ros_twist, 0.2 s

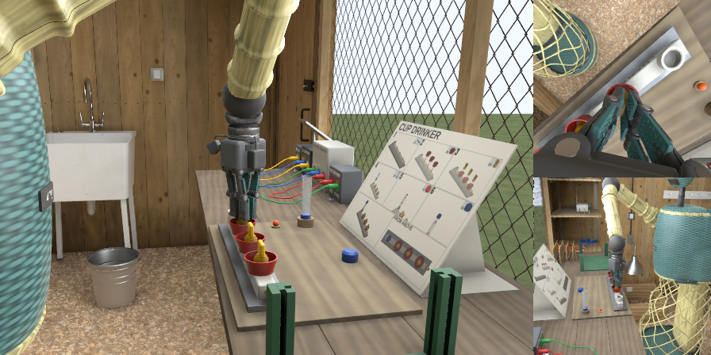R 505 283 99, 0 0 -100, 83 55 0, 7. Base. Camera 368 -652 374, 19 96 -21, 98 -19 1

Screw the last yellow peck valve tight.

twist: {linear: {x: -0.002, y: -0.002, z: -0.001}, angular: {x: 0.02, y: 0.00, z: -1.71}}
gripper: {position: 0.036}
cmd_vel: {linear: {x: 0.000, y: 0.000}, angular: {z: 0.00}}
